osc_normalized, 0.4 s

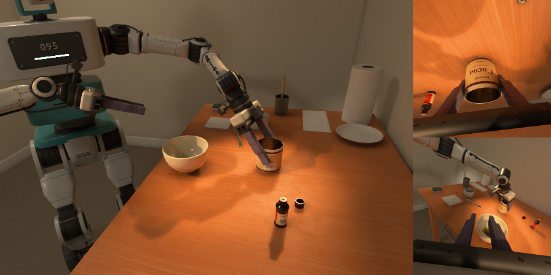R 375 199 207, 18 91 -38, 98 -14 12, 34. L 618 526 56, 50 28 -82, -50 87 0, 79. Camera 1158 26 508, -78 40 -47, 48 88 -5

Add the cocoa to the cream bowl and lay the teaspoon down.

[0.000, 0.000, 0.000, 0.000, 0.000, 0.000, 0.48, 0.280, 0.149, -0.028, 0.000, 0.000, 0.000, -0.20]
